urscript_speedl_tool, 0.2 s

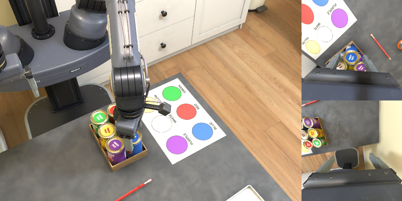R -355 635 504, 0 100 0, -91 0 -41, 110. L -57 778 488, 0 100 0, -27 0 -96, 70. Camera 874, -1 79 62, 100 1 0

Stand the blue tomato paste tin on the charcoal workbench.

speedl(in_tool([0.000, 0.000, 0.000, 0.00, 0.00, 0.00]), a=5) # right
rq_move(0) # right
speedl(in_tool([0.000, 0.001, 0.110, 0.00, 0.00, 0.00]), a=5) # left
rq_move(93) # left
